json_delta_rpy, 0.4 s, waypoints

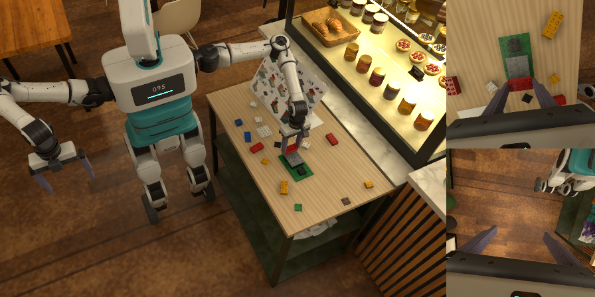R 366 -392 1150, 0 0 -100, 0 100 0, 128. L 374 496 859, 0 0 -100, 2 -100 0, 63. Base. Camera 1146 -160 2146, -56 23 -80, 41 91 -2

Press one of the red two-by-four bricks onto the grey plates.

{"right": {"position": {"x": 0.1, "y": -0.1, "z": 0.2}}, "left": {"position": {"x": -6.6, "y": 0.1, "z": -9.7}, "rotation": {"roll": 0.0, "pitch": 0.0, "yaw": 0.5}, "grip": 0.41}}
